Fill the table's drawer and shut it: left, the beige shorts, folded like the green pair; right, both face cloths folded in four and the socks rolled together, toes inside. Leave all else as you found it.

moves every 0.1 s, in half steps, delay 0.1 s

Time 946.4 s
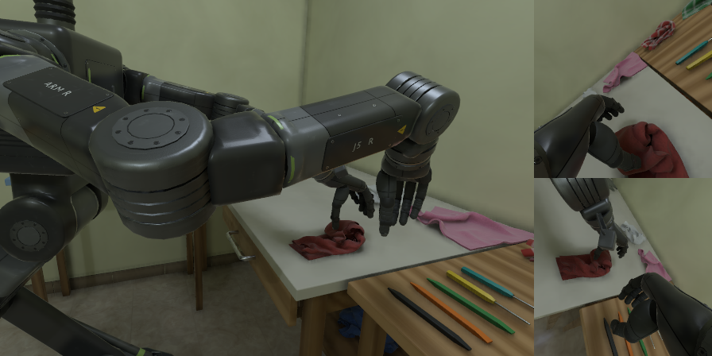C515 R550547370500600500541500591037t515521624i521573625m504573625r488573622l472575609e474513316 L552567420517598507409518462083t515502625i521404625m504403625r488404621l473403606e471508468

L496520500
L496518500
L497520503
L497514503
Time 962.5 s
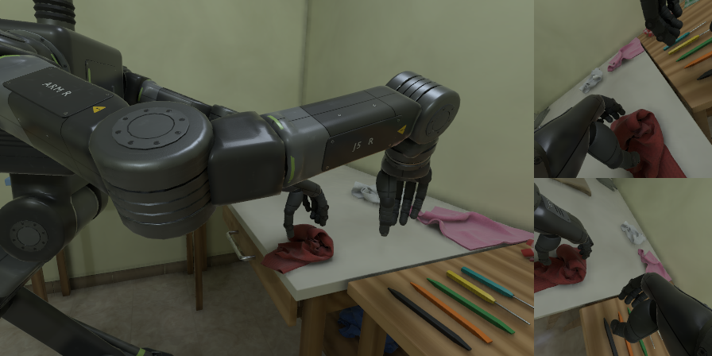C515 R550547370500600500541500591037t515521624i521573625m504573625r488573622l472575609e474513316 L520564402511599507416513446066t515493624i521412626m504412626r488412622l472412609e468517461

L464500473498494504500t500490500i500511500m500511500r500510500l500505500
L469500477499494502500i500503499m500502499r500505500l500502500
L472500479499494502500t500501500i500502500m500502500l500502500
L476500485497494503500t500501500i500501500m500501500r500502500l500503500e498498481
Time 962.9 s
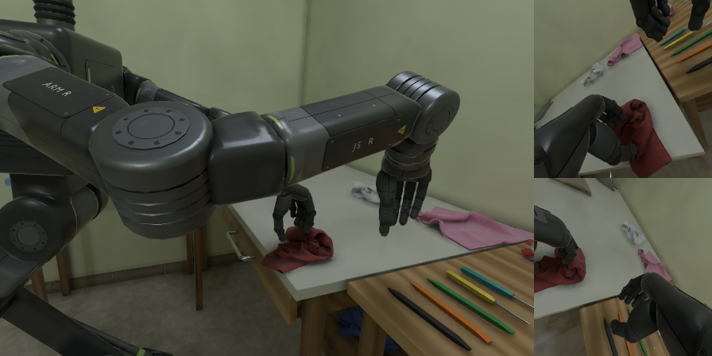C515 R550547370500600500541500591037t515521624i521573625m504573625r488573622l472575609e474513316 L513565396508599506419511443046t515483624i521422625m504422625r488422622l472419609e467519456

L480502486497496503500t501489498i500508499m500505499r500506500l500507500e500492485
L485504493t500498500i500502500m500502500r500501500l500501500
L487506494t500493499i500504499m500503499r500504500l500503500
L489508495t499504501i500497501m500499501r500498500l500497500
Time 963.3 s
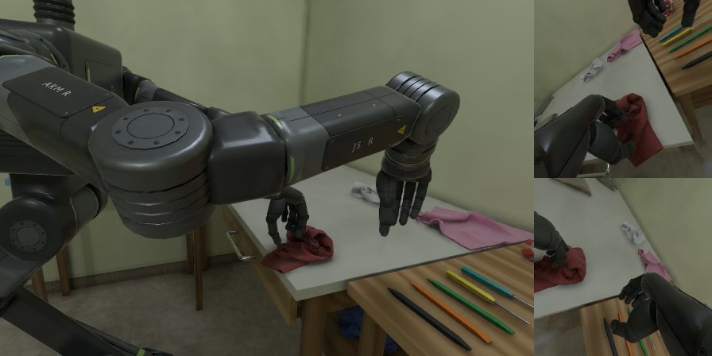C515 R550547370500600500541500591037t515521624i521573625m504573625r488573622l472575609e474513316 L510566394507600505420509441038t516479624i521426625m504425625r488425622l472424609e467518453

L489512495m500499500
L491516496
L493520497
L493522497
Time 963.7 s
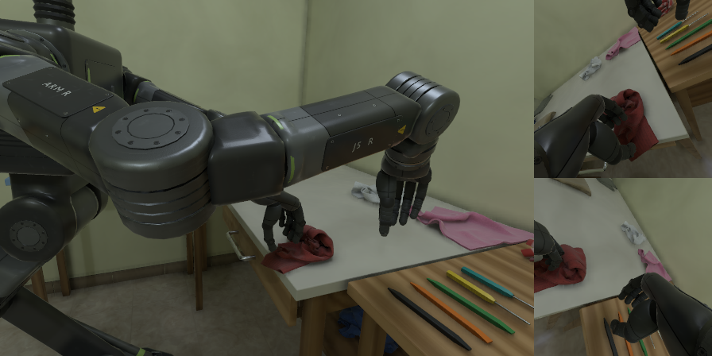C515 R550547370500600500541500591037t515521624i521573625m504573625r488573622l472575609e474513316 L508569392507600505420509441042t515481625i521424626m504424625r488424622l472422609e466520452

L494524499
L496526500
L497526501
L496516500
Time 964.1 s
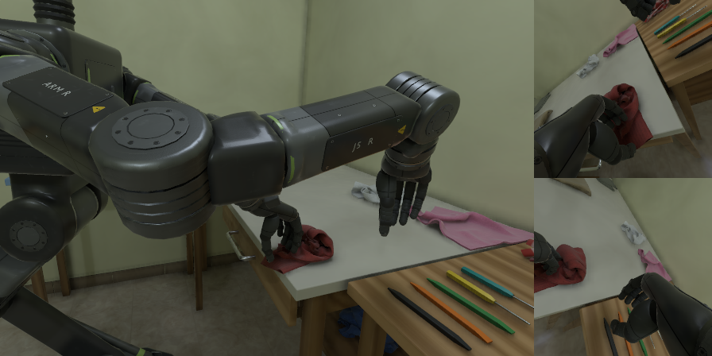C515 R550547370500600500541500591037t515521624i521573625m504573625r488573622l472575609e474513316 L507575392507600505420509441042t515482625i521424626m504424625r488424622l472422609e465523451

hold
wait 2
L499498502
L499502502
L499504502
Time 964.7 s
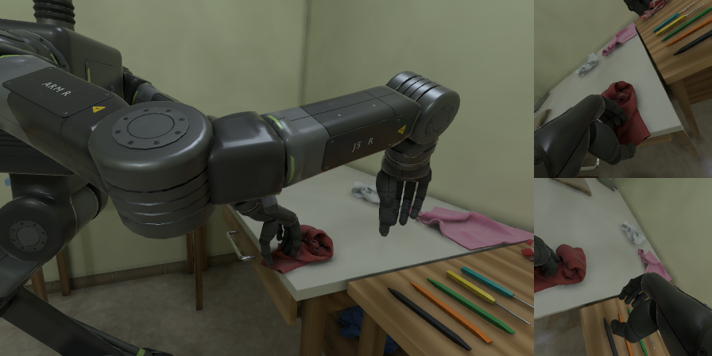C515 R550547370500600500541500591037t515521624i521573625m504573625r488573622l472575609e474513316 L507577392507600505420509441042t515482625i521424626m504424625r488424622l472422609e464524451

L497504501
L497502501
hold
Li500501499
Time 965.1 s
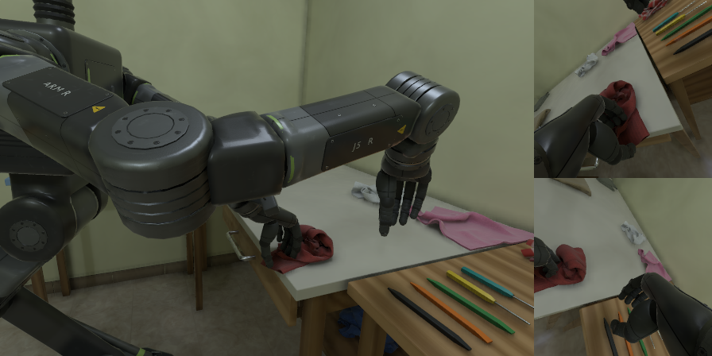C515 R550547370500600500541500591037t515521624i521573625m504573625r488573622l472575609e474513316 L507577392507600505420509441043t515482625i521424626m504424625r488424622l472422609e464525451

Lm500500501
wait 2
Lt500496500i500502500m500503500r500504500l500503500
L500500504499498502500t500494500i500504500m500505500r500506500l500505500
L502500505t500494500m500505500r500506500l501505500
L502500505t500495500i500504501m500505500r500506500l501505500
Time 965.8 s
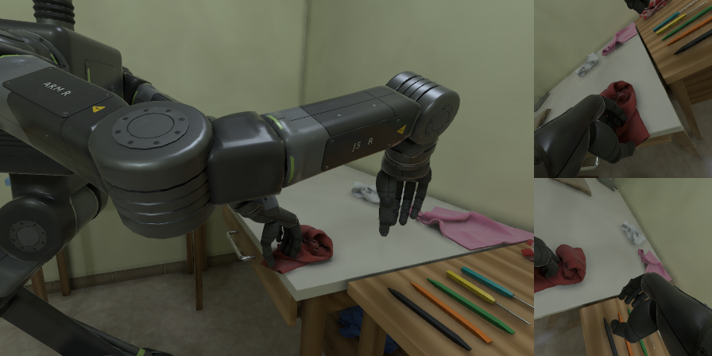C515 R550547370500600500541500591037t515521624i521573625m504573625r488573622l472575609e474513316 L508577392507600505420509440035t515477625i521426625m504428625r488429622l472426609e464525451

L502500505t500495500i500504501m500505500r500506500l500505500
L502500505501500498500t500495500i500505500m500505500r500506500l500505500
L502502505t500495500i500507500m500505500r500506499l500505500
L502502505501500498500t500495500i500506500m500505500r500506499l500505500
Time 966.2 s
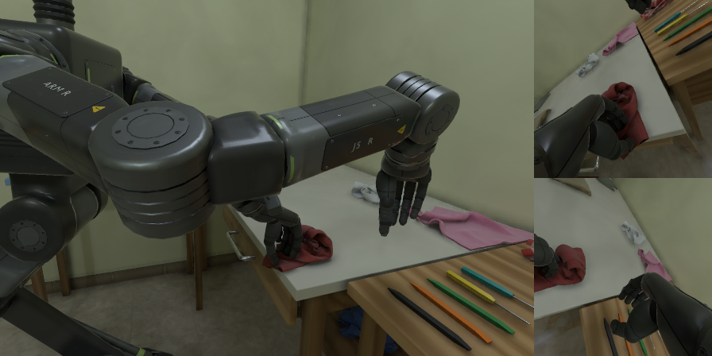C515 R550547370500600500541500591037t515521624i521573625m504573625r488573622l472575609e474513316 L509577392508600506420510440025t515473625i521432626m504433625r488436622l472432609e464524451

L504502506502500496500t500494499i500506500m500505500r500506500l500505500
L505502509504500495500t501497499i500507499m500505500l500505500
L505502509504500495500t501497499i500507499m500505500r500505500l500505500
L507502510504500495500i500506500m500505500r500506500l500505500
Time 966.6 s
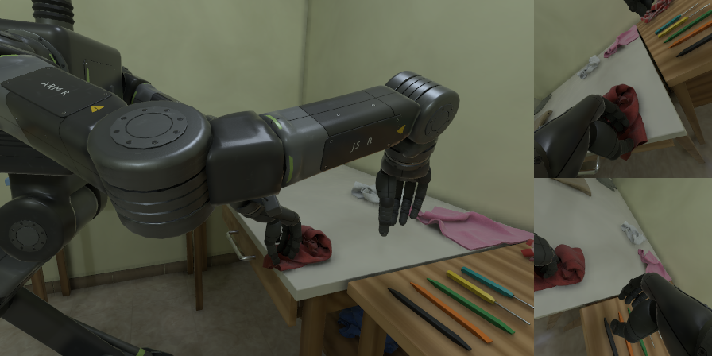C515 R550547370500600500541500591037t515521624i521573625m504573625r488573622l472575609e474513316 L509577393510599507420512441020t514474625i521439625m504439625r488443622l472438609e464524451

L507502510505500494500i500505500m500505500r500505500l500505500
L505502509507498490500i500505500m500505500r500505500l500506500
L505502509508498488500i500506500m500505500r500506500l500506500
L505502509510500487500i500506500m500505500l501506500
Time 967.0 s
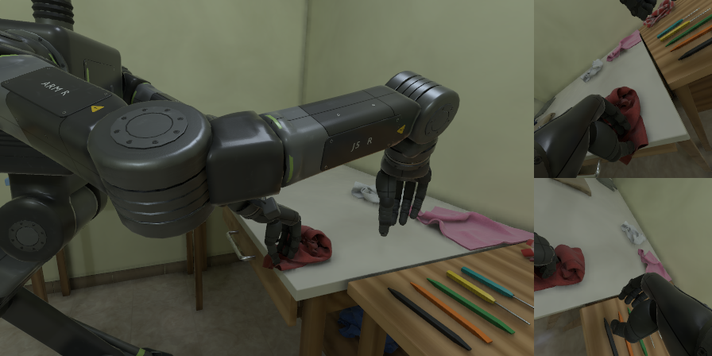C515 R550547370500600500541500591037t515521624i521573625m504573625r488573622l472575609e474513316 L510576393514598510421518441017t513478625i521445626m504446625r487449622l472445609e464524450

L507502510510500487500i500506499m500505500l501505500
Li500505498m500505500
L504504511t503482497i499505498m500502499
L504504511t502490499i500501500m500502500
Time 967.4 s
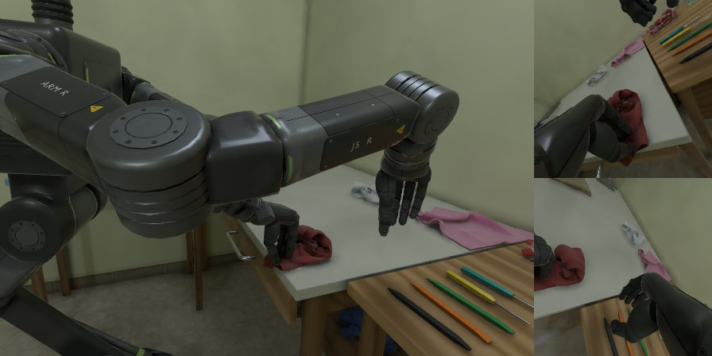C515 R550547370500600500541500591037t515521624i521573625m504573625r488573622l472575609e474513316 L510576393520597514422525442012t513479626i521453624m504452626r487453622l473451609e464524448

L504502511t503480496i499503499m500503499
Lt503476492i499509496m501506497
Lt504468486i498516492m501509495
hold
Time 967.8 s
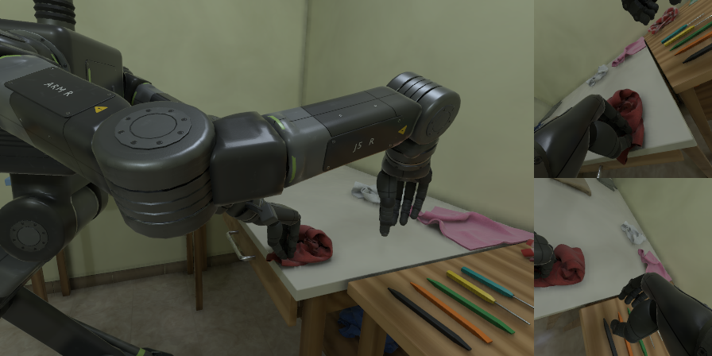C515 R550547370500600500541500591037t515521624i521573625m504573625r488573622l472575609e474513316 L511576395520597515423525442000t515466624i522453624m504454625r487453622l473451609e464524449

L497498501t504470486
Li498517491
Lt505470486
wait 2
L499494502499500502500
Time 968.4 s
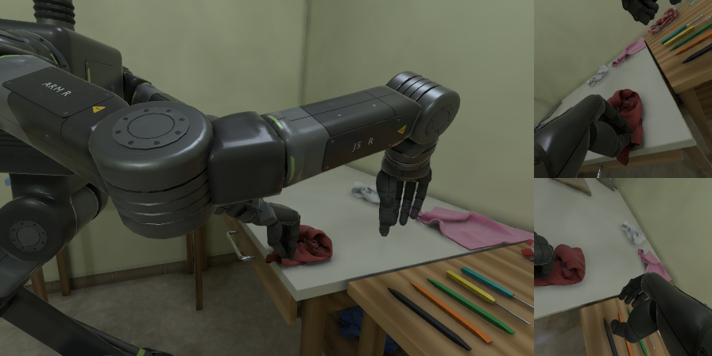C515 R550547370500600500541500591037t515521624i521573625m504573625r488573622l472575609e474513316 L511576395520597515423526442000t514463623i521453625m503454625r487453622l473451609e464524449

L501490503496500505500
L502484505495500506500
L502482505494500508500
L503480503494500508500
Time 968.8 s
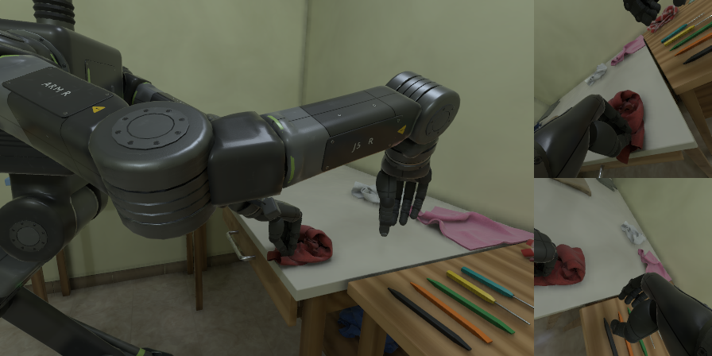C515 R550547370500600500541500591037t515521624i521573625m504573625r488573622l472575609e474513316 L512574395517598513422522442000t514463623i521453624m503454625r487453622l473451609e465523450

L503480503491500509500
L502482505491500509500
L502484505494500508500
L501488503496500505500
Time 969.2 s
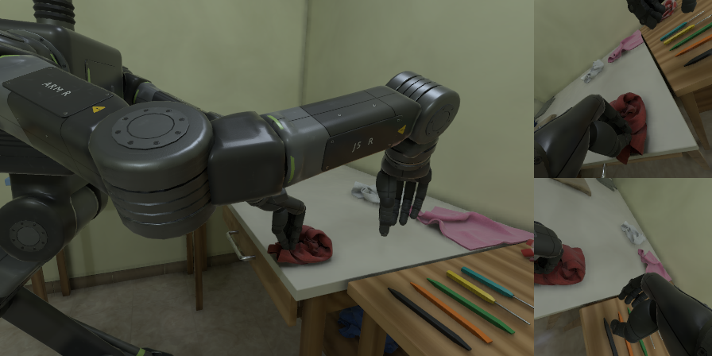C515 R550547370500600500541500591037t515521624i521573625m504573625r488573622l472575609e474513316 L512571395510599508421513441000t514463623i521453624m503454625r487453622l473451609e466522453

hold
hold
hold
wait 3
L502490505494500508500
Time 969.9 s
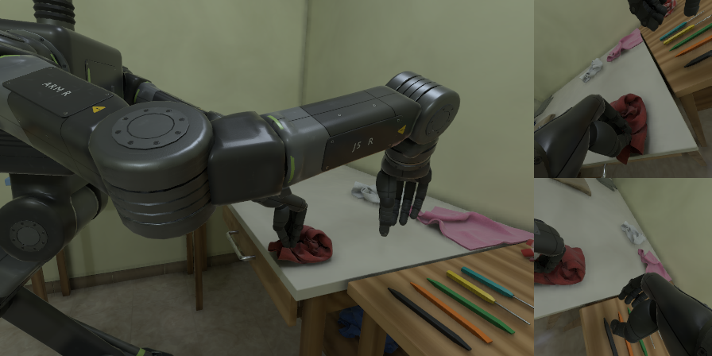C515 R550547370500600500541500591037t515521624i521573625m504573625r488573622l472575609e474513316 L512570395509599506420511440000t514463623i521453624m503454625r487453622l473451609e466521453

L507482510491500516500e510478516
L510480511487500518500e515466520
L510482511487500518500e515464520
L508482510487500518500e511468518
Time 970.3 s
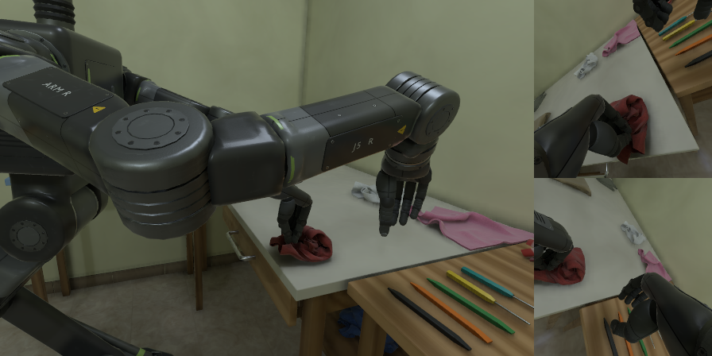C515 R550547370500600500541500591037t515521624i521573625m504573625r488573622l472575609e474513316 L514568396499600499420499440000t514463623i521453624m503454625r487453622l473451609e468518456

L510482511488500517500e510468518
L510486511485500518500e510468518
L512488512485500518500e508476517
L512490512487502518500e505482513
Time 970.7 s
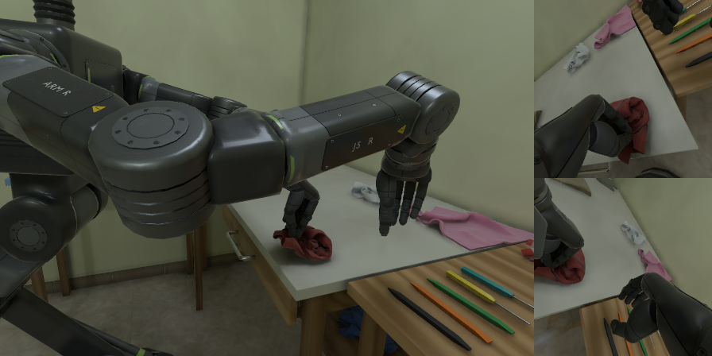C515 R550547370500600500541500591037t515521624i521573625m504573625r488573622l472575609e474513316 L516565398486599490421483441000t514463623i521453624m503454625r487453622l473451609e470511460

L512490512487502518500e506480511
L514492513486500516500e504486511
L515494516486498516500
L515494516485500518500
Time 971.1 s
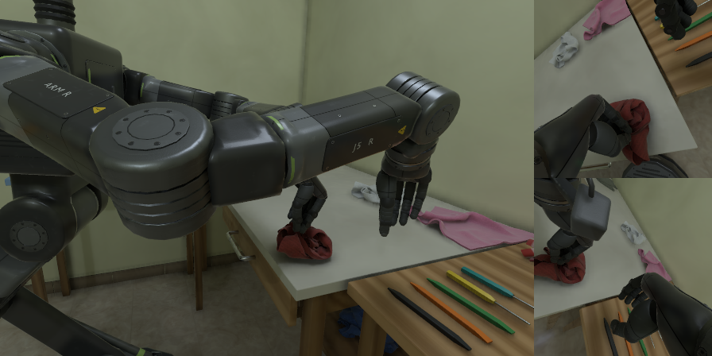C515 R550547370500600500541500591037t515521624i521573625m504573625r488573622l472575609e474513316 L519564400474595481424468444000t514463623i521453624m503454625r487453622l473451609e471507463

L513496515487500518500e502492501
L514496513488500517500e503484499
L514496513488500517500e502488496
L514498513489500515500
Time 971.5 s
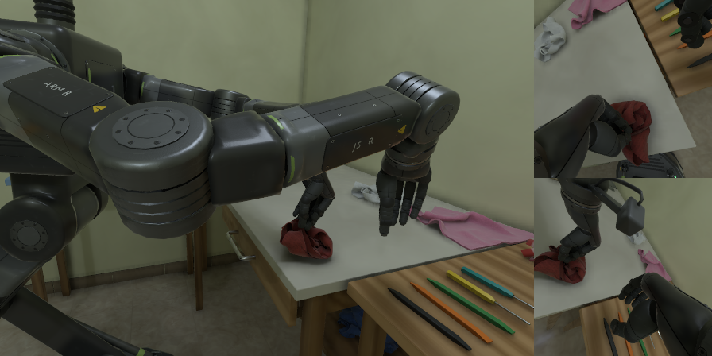C515 R550547370500600500541500591037t515521624i521573625m504573625r488573622l472575609e474513316 L521563402462588473429453447000t514463623i521453624m503454625r487453622l473451609e471506465

L512498512490500513500
L510500511490500513500
L508500510490500513500
L508502510491500511500
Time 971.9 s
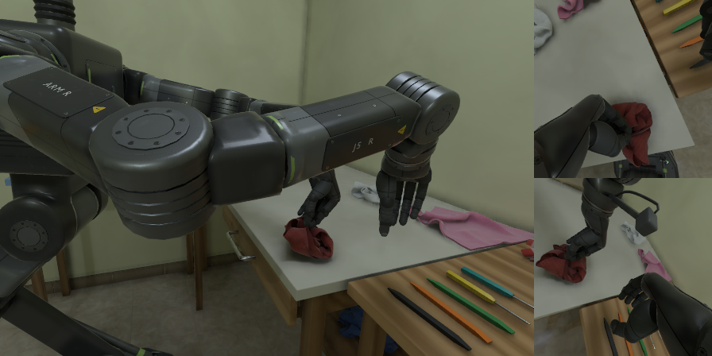C515 R550547370500600500541500591037t515521624i521573625m504573625r488573622l472575609e474513316 L524563404454582466434442451000t514463623i521453624m503454625r487453622l473451609e471506463

L508502510491500511500
hold
hold
L497498501500500500500
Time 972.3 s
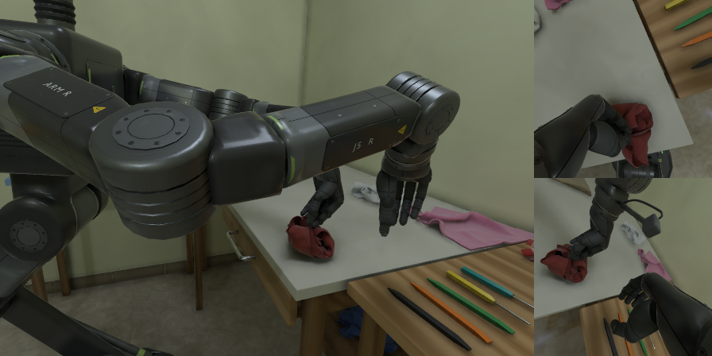C515 R550547370500600500541500591037t515521624i521573625m504573625r488573622l472575609e474513316 L525564405448577462438436454000t514463623i521453624m503454625r487453622l473451609e471506461

L497498501
hold
hold
hold
L502482505502500496500e502482501
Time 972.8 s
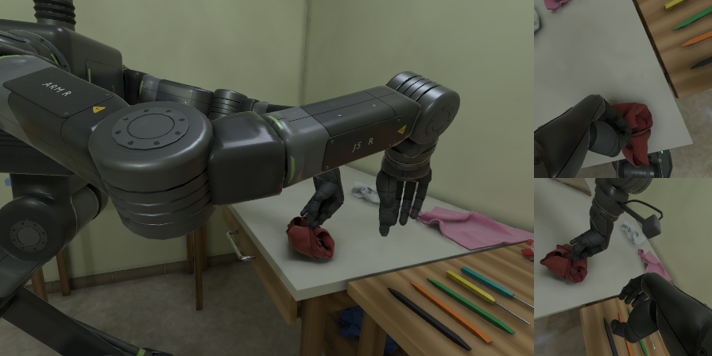C515 R550547370500600500541500591037t515521624i521573625m504573625r488573622l472575609e474513316 L525564405448577462438436454000t514463623i521453624m503454625r487453622l473451609e471506461

L505468509506502492500
L508456510508502488500
L506458511508502488500
L509454513508502488500
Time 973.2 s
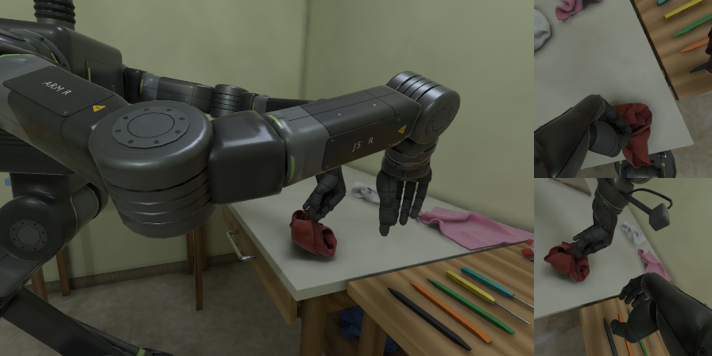C515 R550547370500600500541500591037t515521624i521573625m504573625r488573622l472575609e474513316 L527559406452580465435440453000t514463623i521453624m503454625r487453622l473451609e472502462

L509456513509502489500
L509454513509502489500
L509456513508502486500
L510454516508504486500
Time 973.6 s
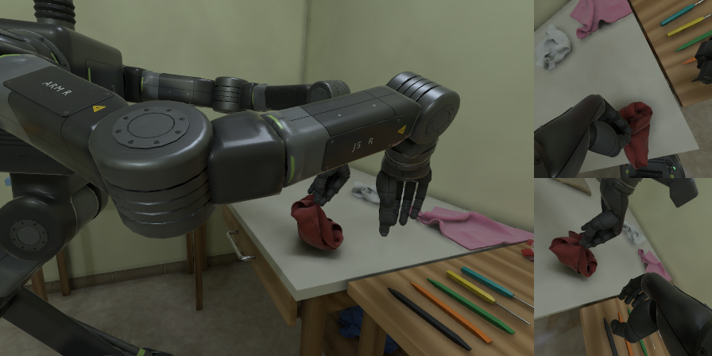C515 R550547370500600500541500591037t515521624i521573625m504573625r488573622l472575609e474513316 L529550409458586471430449450000t514463623i521453624m503454625r487453622l473451609e472497464

L510456518508506486500
L510456518508506486500
L510458518509506484500
L510458518509506484500
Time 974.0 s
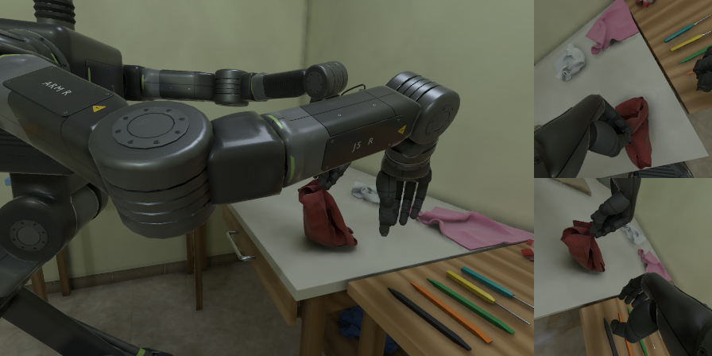C515 R550547370500600500541500591037t515521624i521573625m504573625r488573622l472575609e474513316 L532542412466592478424460450000t514462623i521453624m503454625r487453622l473451609e472492467

L511458520509506484500
L510458522509506484500e498470514
L510458522509506484500e498472514
L511458525509506484500e498474514
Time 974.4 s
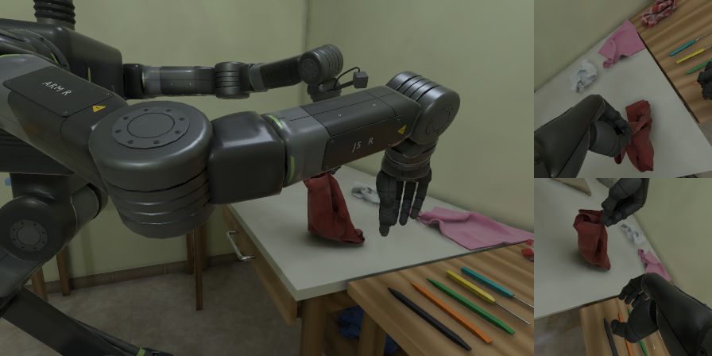C515 R550547370500600500541500591037t515521624i521573625m504573625r488573622l472575609e474513316 L535534416476596486418472451000t514462623i521453624m503454625r487453622l473451609e472487470

L511460525508506486500e494476517
L511458525507506485500
L510458526507506485500
L508460526507506485500
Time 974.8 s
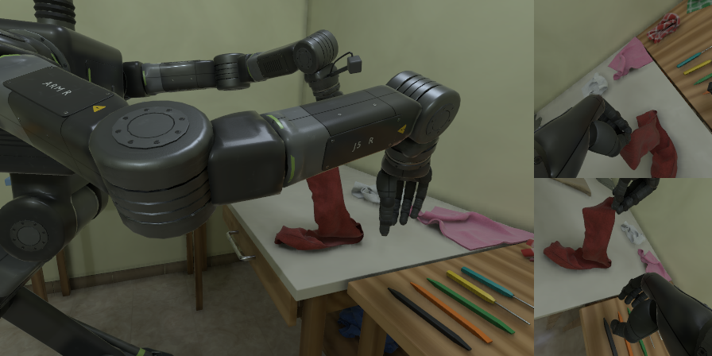C515 R550547370500600500541500591037t515521624i521573625m504573625r488573622l472575609e474513316 L539525421486599492413484453000t514462623i521453624m503454625r487453622l473451609e471481474

L508460526507506485500
L509462528507506485500
L509464528507506485500
L509464528506506487500
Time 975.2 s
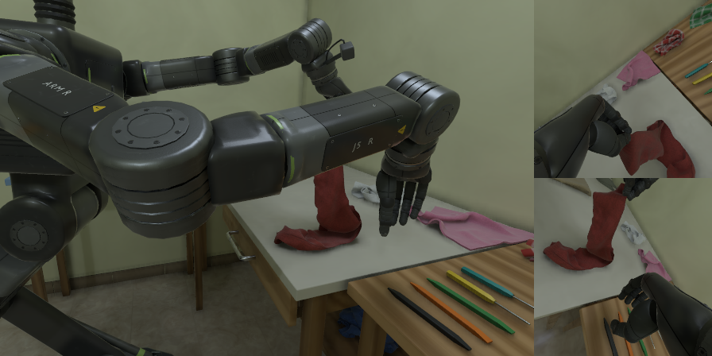C515 R550547370500600500541500591037t515521624i521573625m504573625r488573622l472575609e474513316 L541518426496600498410495457000t514462623i521453624m503453625r487453622l473451609e470477478

L508468526506506487500
L508468526505506489500
L505472522504504491500
L504480515503502493500
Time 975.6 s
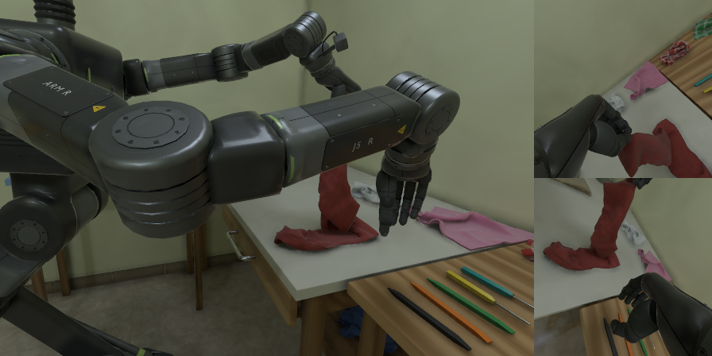C515 R550547370500600500541500591037t515521624i521573625m504573625r488573622l472575609e474513316 L544511432505600502408505461000t514462623i521453624m503453625r487453622l473451609e469475483

L499492506
hold
hold
hold
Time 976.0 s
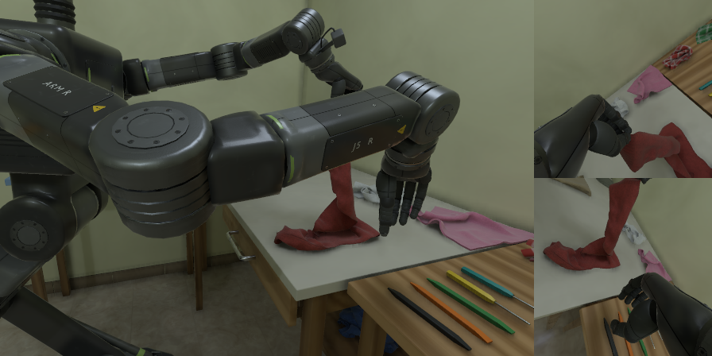C515 R550547370500600500541500591037t515521624i521573625m504573625r488573622l472575609e474513316 L545509434508600504408509462000t514462623i521453624m503453625r487453622l473451609e468474484

hold
hold
hold
hold
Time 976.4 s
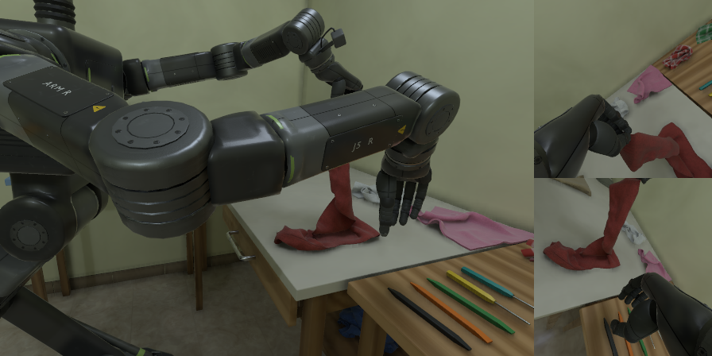C515 R550547370500600500541500591037t515521624i521573625m504573625r488573622l472575609e474513316 L545509434508600504408509461000t514462623i521453624m503453625r487453622l473451609e468474484

hold
hold
hold
hold
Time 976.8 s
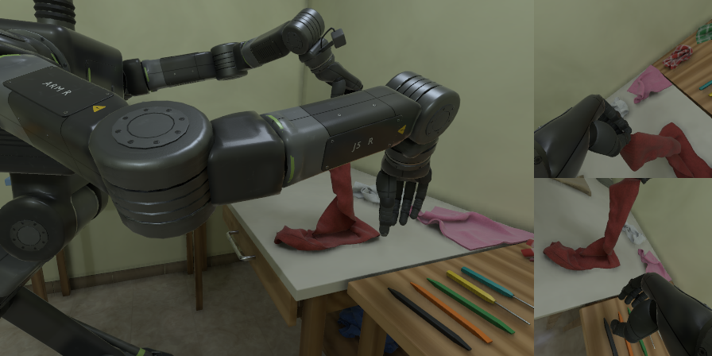C515 R550547370500600500541500591037t515521624i521573625m504573625r488573622l472575609e474513316 L545509434508600504408509461000t514462623i521453624m503453625r487453622l473451609e468474484

L498480505498506499500
L496460509498514499500
L496446514498518499500e491474516
L496446514500518500500
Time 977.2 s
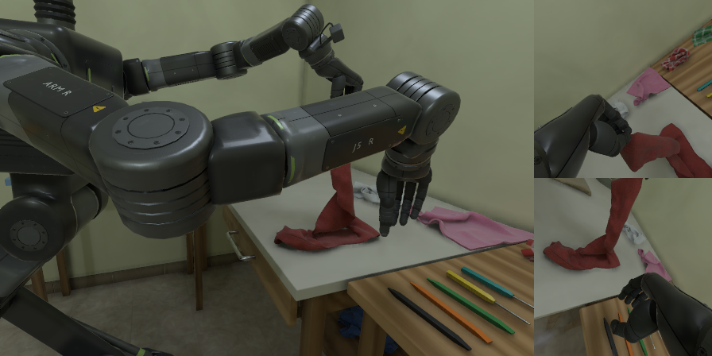C515 R550547370500600500541500591037t515521624i521573625m504573625r488573622l472575609e474513316 L545506434508600503406509466000t514462623i521453624m503453625r487453622l473451609e468472486

L496448514500520500500
L498450514500520500500
L499454517498522499500
L498462519498522499500
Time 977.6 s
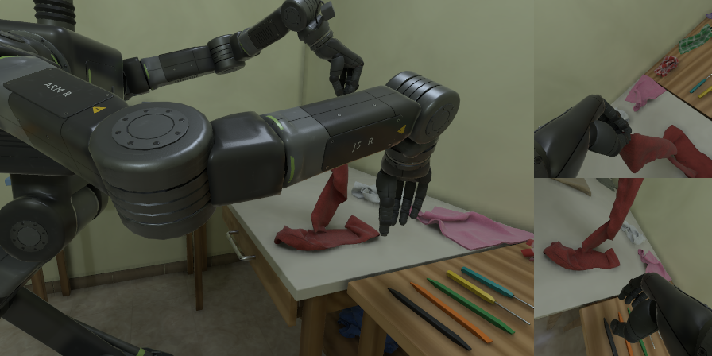C515 R550547370500600500541500591037t515521624i521573625m504573625r488573622l472575609e474513316 L545495437508600502403509479000t514462623i521453624m503453625r487453622l473451609e465468490

L497470521498522499500
L497474521500524500500
L498476523501524498500
L498476523499524497500
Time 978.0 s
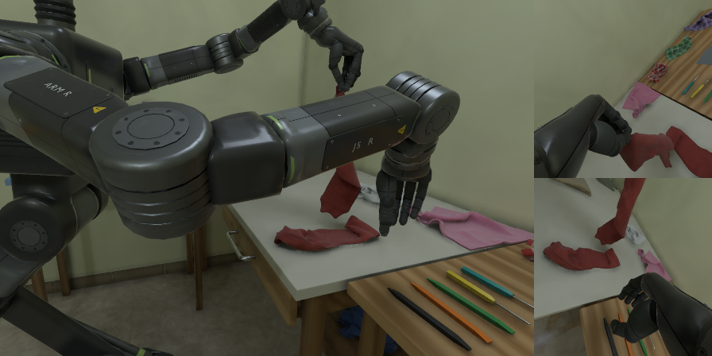C515 R550547370500600500541500591037t515521624i521573625m504573625r488573622l472575609e474513316 L545489440509600500400509495000t514461623i521453624m502453625r487453622l473451609e463467494

L497476525498524499500
L499478526498524499500
L500480529499526497500
L500482529499526497500
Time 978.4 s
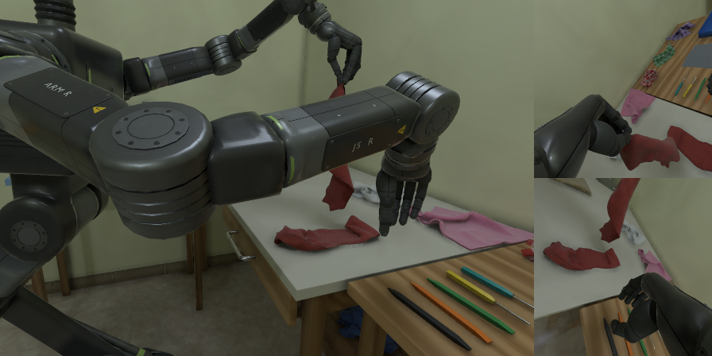C515 R550547370500600500541500591037t515521624i521573625m504573625r488573622l472575609e474513316 L545484445509600498401510513000t514461623i521453624m502453625r487453622l473451609e462468499

L500482529499524497500e493500516
L500482529498524499500
L502484529499524497500
L501488531499524497500
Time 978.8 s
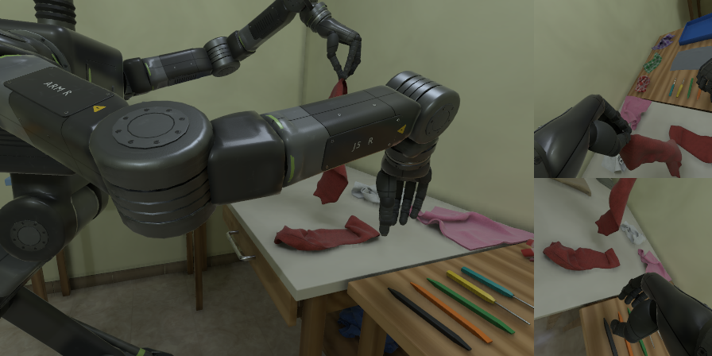C515 R550547370500600500541500591037t515521624i521573625m504573625r488573622l472575609e474513316 L546481450510599495405511530000t514461623i521453624m502453625r487453622l473451609e460469503

L501490531501522498500
L501490531500522500500
L502490529498522499500
L502492529498522499500
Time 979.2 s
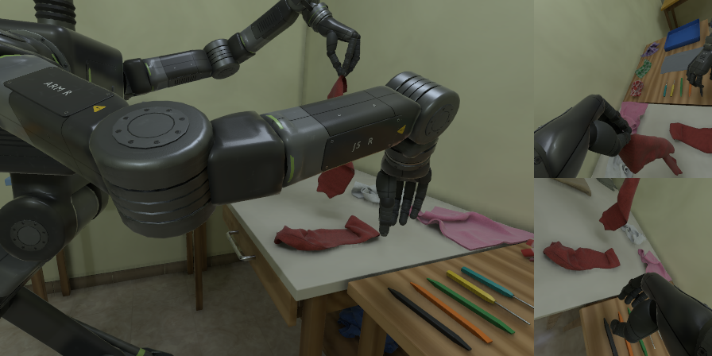C515 R550547370500600500541500591037t515521624i521573625m504573625r488573622l472575609e474513316 L546479457510599494412512546000t514461623i521453624m502453625r487453622l473451609e460470504

L502492529501520498500
L503494528501518498500
L501496527501518498500
L500498524498516499500
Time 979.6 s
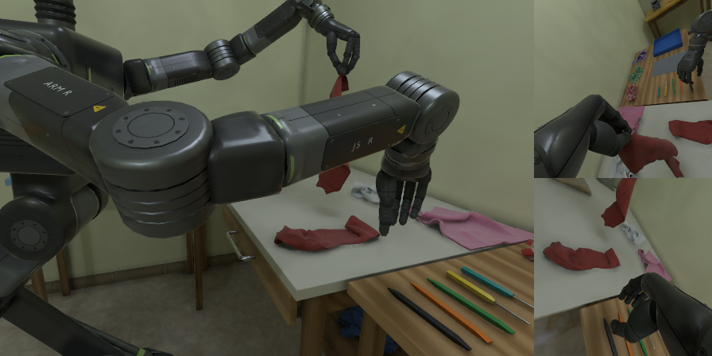C515 R550547370500600500541500591037t515521624i521573625m504573625r488573622l472575609e474513316 L547478462510599492420513558000t514461623i521453624m502453625r487453622l473451609e460471504

L500498515498510499500
Lt505476488
hold
hold
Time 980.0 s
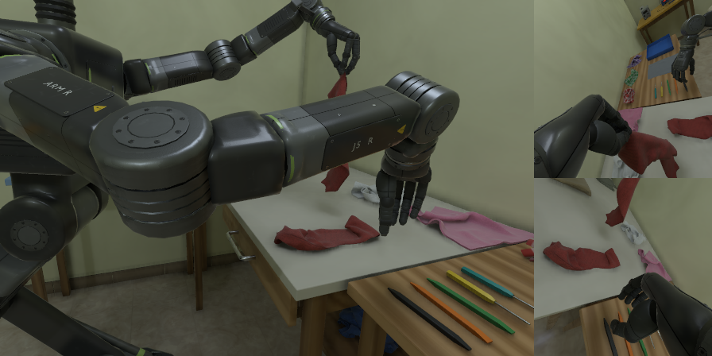C515 R550547370500600500541500591037t515521624i521573625m504573625r488573622l472575609e474513316 L548478466510599490424514564000t514458622i521455624m502453625r487453622l473451609e461471503

Li498516492
hold
hold
Lt505476488
